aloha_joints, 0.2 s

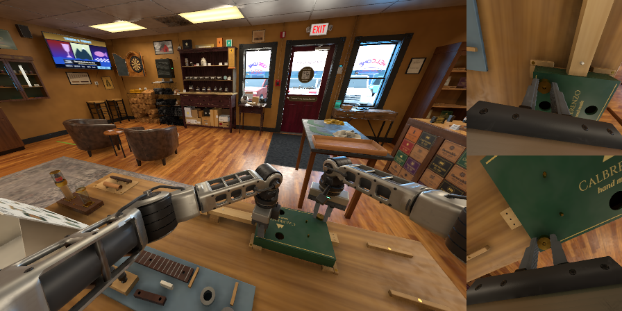R joints 80 23 -89 46 -95 82 -135, 596 -224 63, 0 0 -100, 36 93 0, 23. L joints 69 3 -74 65 -115 94 134, 498 -14 65, -1 0 -100, 97 -24 -1, 23. Torso joints 472. Base. Camera 130 17 516, 88 16 -44, 18 -98 0
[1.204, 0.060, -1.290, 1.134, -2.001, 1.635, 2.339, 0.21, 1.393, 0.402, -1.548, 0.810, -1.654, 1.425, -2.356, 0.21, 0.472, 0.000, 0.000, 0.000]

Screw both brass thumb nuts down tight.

[1.232, 0.075, -1.342, 1.147, -1.955, 1.600, 1.860, 0.16, 1.389, 0.404, -1.538, 0.815, -1.662, 1.427, -1.857, 0.16, 0.472, 0.000, 0.000, 0.000]
